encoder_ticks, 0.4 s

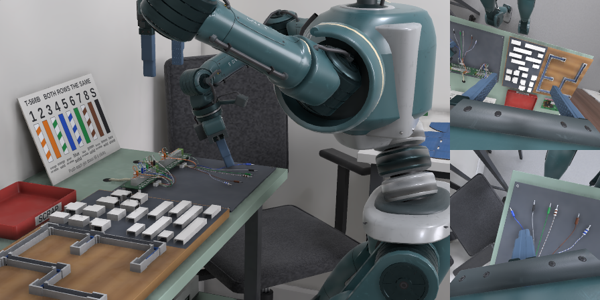R joints 88 38 -108 104 -82 89 -142, 369 -187 823, -33 -16 -93, -44 90 0, 0. L joints 132 50 -98 113 -56 101 -116, 354 200 1126, 0 0 -100, 0 100 0, 110. Torso joints 349. Base. Camera -212 1418 1376, 33 -90 -29, -94 -35 1
3051,2485,825,3227,1111,3060,436,0,3546,2621,928,3334,1408,3202,730,110,349,0,0,2048

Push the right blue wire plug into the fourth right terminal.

3055,2524,832,3303,1041,2996,479,0,3545,2621,928,3333,1408,3202,730,110,349,0,0,2048
